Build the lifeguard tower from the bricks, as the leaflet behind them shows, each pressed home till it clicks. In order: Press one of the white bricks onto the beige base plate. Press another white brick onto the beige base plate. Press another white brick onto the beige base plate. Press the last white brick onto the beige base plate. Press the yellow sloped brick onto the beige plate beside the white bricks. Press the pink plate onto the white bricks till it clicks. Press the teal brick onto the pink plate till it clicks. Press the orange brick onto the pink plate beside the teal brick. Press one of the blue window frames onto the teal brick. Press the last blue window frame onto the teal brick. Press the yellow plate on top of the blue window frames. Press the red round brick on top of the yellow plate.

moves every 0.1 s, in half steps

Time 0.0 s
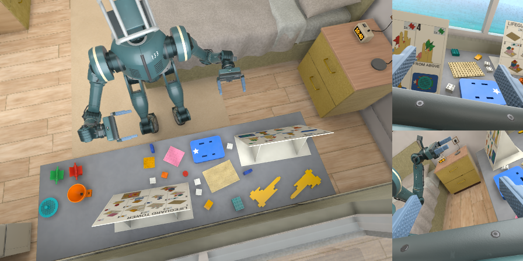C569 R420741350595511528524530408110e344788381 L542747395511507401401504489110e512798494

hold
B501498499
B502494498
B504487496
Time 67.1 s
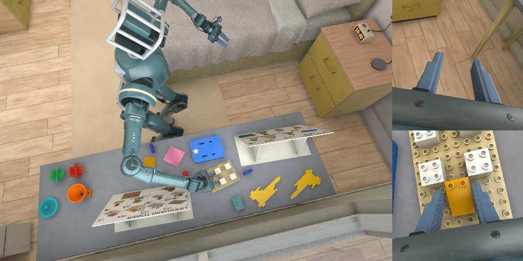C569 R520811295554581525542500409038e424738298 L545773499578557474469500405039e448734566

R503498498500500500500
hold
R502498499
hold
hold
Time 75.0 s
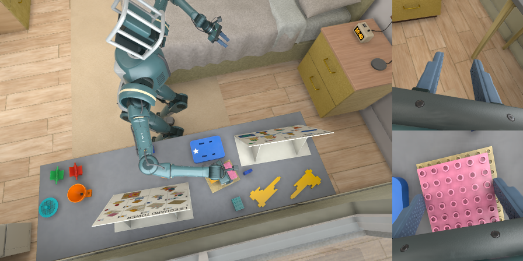C569 R536805302537592516541499409094e442745300 L545773499578557474468500405039e448734566

R499508498
hold
hold
R500500500
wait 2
R500504500
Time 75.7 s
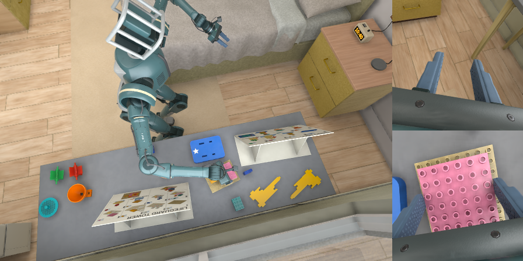C569 R536806302537592516541499409094e442745300 L545773499578557474469500405039e448734566

R500508500502500499500
R500512500
R500512500
R500518500498500501500
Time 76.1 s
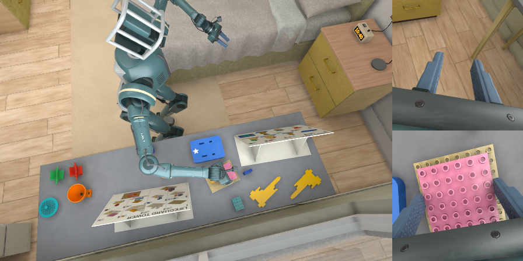C569 R536807302537591517541500409094e442746300 L545773499578557474469500405039e448734566

R498524501499500503500
R496532500498500504500
R494536502499498506500
R494538502
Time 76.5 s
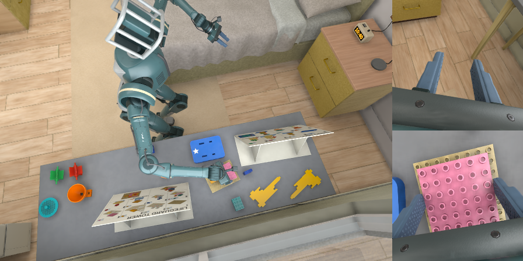C569 R536807302538591517541499409095e442746301 L544773499578557474469500405039e448734566

hold
hold
R498518501498500504510
R500502500498500501507
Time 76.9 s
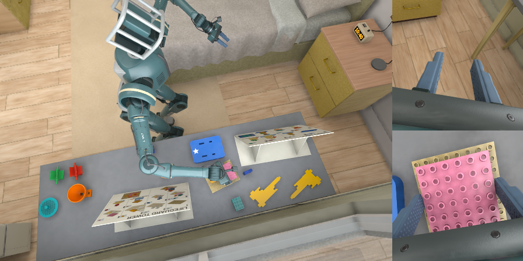C569 R535809302537592516541500409101e442746301 L545773499578557474468500405039e448734566

R504484500
R500474500
R500482500
R500486500
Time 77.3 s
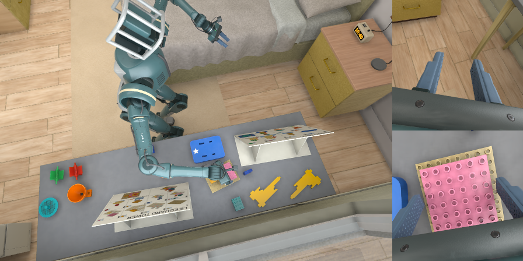C569 R536805302537591516541499409102e442745300 L545773499578557474468500405039e448734566

R500490500
hold
hold
R503500501502500499460
R506500501503500501460
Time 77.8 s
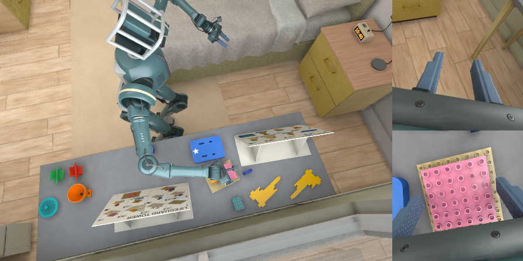C569 R536804302538591516541499409101e441745300 L545773499578557474468500405039e448734566

R503502501501500502460
R501502502500500500460
R500502500500500500460
R500502500500500500460
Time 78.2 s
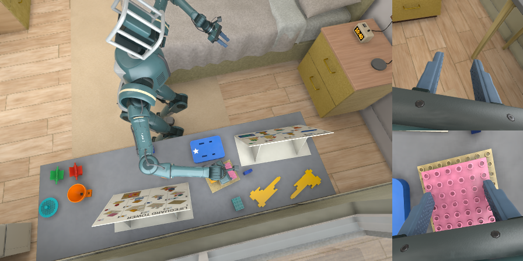C569 R536804302537591517541500409065e442745300 L545773499578557474469500405039e448734566

R500502500500500500460
R500502500500500500460
R500502500500500500460
R501502502500500500462
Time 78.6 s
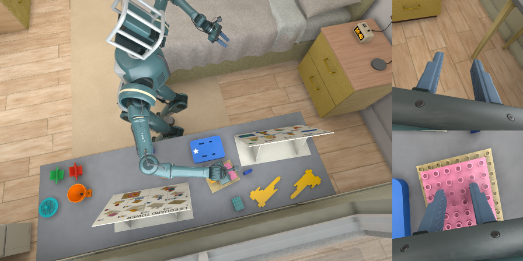C569 R536804302537591517541500409029e442745300 L545773499578557474469500405039e448734566

R501502502
R500504500
R500510500
R500514500
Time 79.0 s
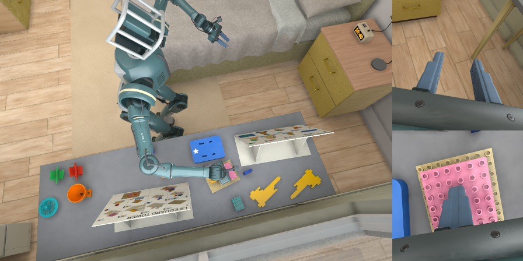C569 R537805302537591517541500409000e442746301 L545773499578557474468500405039e448734566

R497522502499500503500
R494530502
R494538502500498507500
R492548503
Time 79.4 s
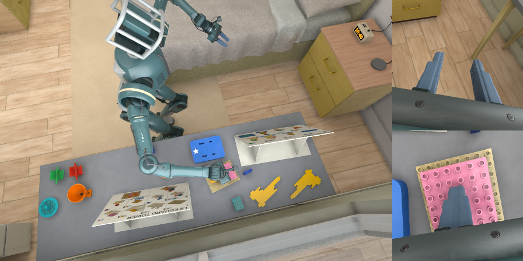C569 R537805302538591517541499409000e442746301 L544773499578557474468500405039e448734566

R490556504499498510500
R488564503
R486572504499498513500
R486578504498498515500
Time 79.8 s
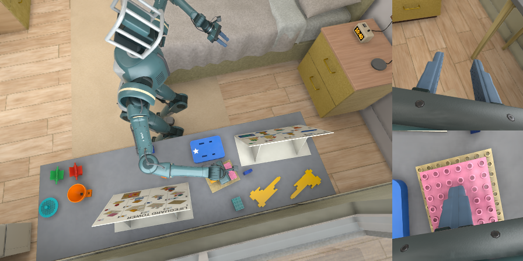C569 R537805302539591516541499409000e442746301 L544773500578557474468499405039e448734566

R484580505
hold
hold
R492542503501498509500
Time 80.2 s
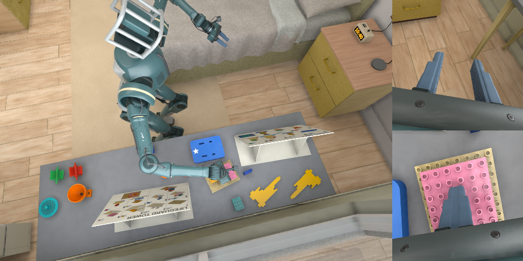C569 R537806302538591516541499409000e443746301 L544773500578557474468499405039e448734566

R497510499502498503500
R498494501
R500484500
R501482502
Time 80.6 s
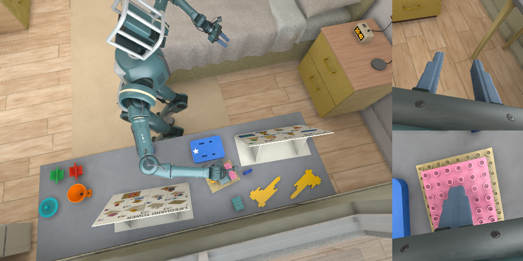C569 R537804302537591517542500409000e442746300 L545773499578557474469500405039e448734566

R500492500
hold
hold
R487498494
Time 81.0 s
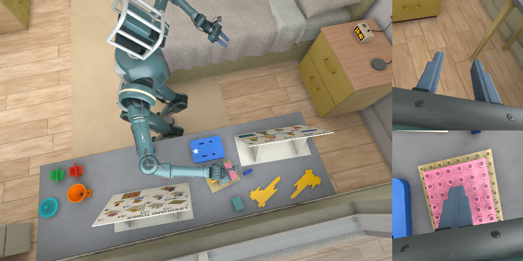C569 R536803302537591517542500409000e442745300 L545773499578557474469500405039e448734566

R475498487499502498500
R479500490
R492504498500500500500
R500508500
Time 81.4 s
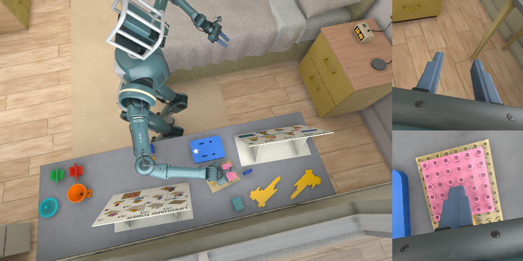C569 R533803300538591516541499409000e438744299 L545773499578557474469500405039e448734566

R500512500
R500516500
R500518500
R498520501
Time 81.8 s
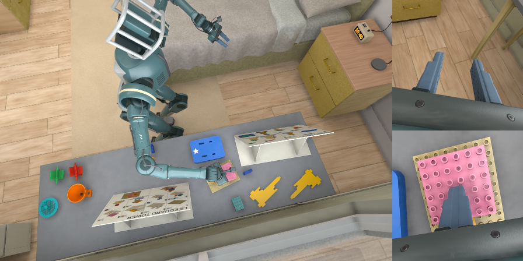C569 R533806300537591516541499409000e439745300 L545773499578557474469500405039e448734566

R496524500499500503500
R494534502500498507500
R492542503498498508500
R489550502498498508500
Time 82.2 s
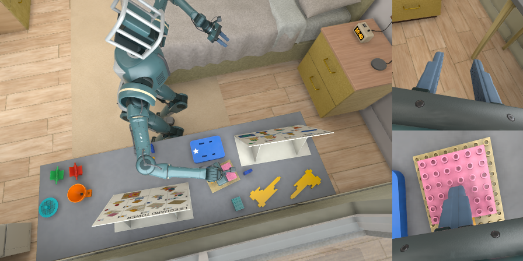C569 R533806300538591516541499409000e439745300 L544773499578557474468500405039e448734566

R488558503499498510500
R488566503499498513500
R486574504
R486574504
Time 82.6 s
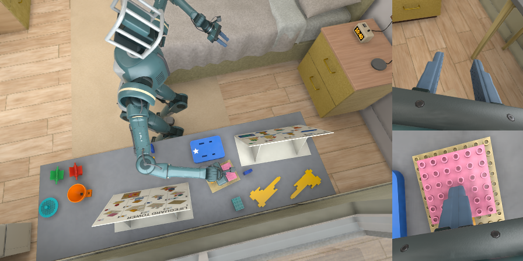C569 R533806300538591516541499409000e439745300 L544773500578557474468499405039e448734566

hold
hold
R489546502499498510500
R494520502500500507500
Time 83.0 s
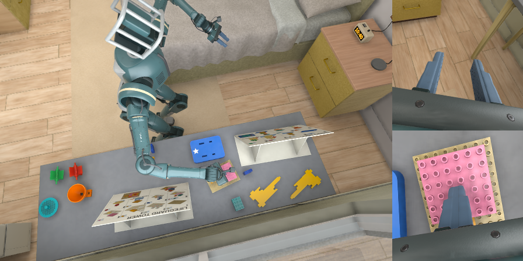C569 R533806300538591516541499409000e439745300 L544773499578557474469499405039e448734566

R498506501500500504500
R500496500
R500492500498500501500
hold
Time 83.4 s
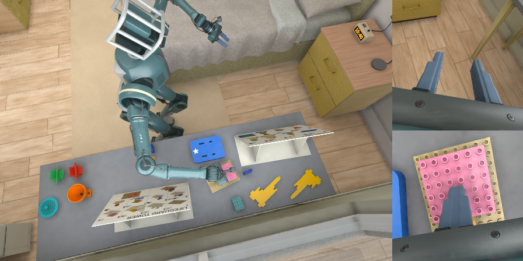C569 R533805300537591516541499409000e439745300 L545773499578557474468500405039e448734566

hold
hold
R500490500500500500540
R502480499500500500540
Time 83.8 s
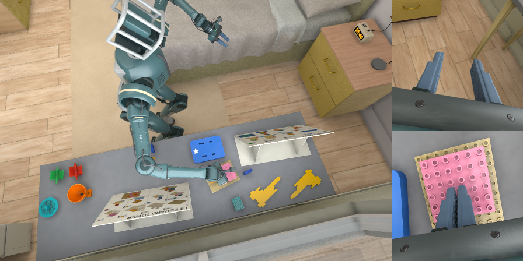C569 R533804300537591516541499409003e439744300 L545773499578557474469500405039e448734566

R505472492502502499540
R512472481501508497540
R523488462501518494540
R537506446503526493540
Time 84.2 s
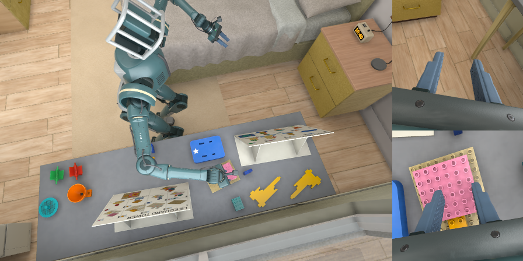C569 R537799294541590513532499405043e440744300 L545773499578557474469500405039e448734566

R544518434502530492500
R547516432502534492500
R542508443500538493500e535504511
R536500456498538494500
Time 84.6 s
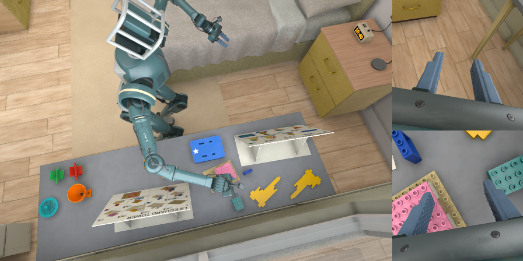C569 R546802281548588503507500400070e448747302 L545773499578557474469500405039e448734566

R530492465498538497500
R526488470499538498500
R522486474499538498500
R515490479499538498500
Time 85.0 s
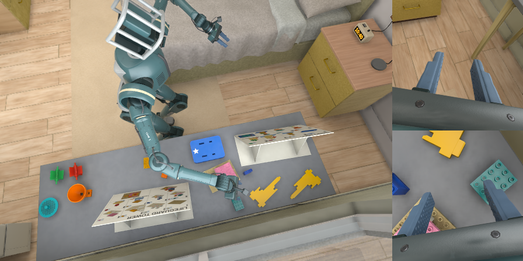C569 R551799275548587489478500402070e453746304 L545773499578557474469500405039e448733566

R511490484501538497500
R509492487500538496500
R505494490498538497500
R501494490498538497500
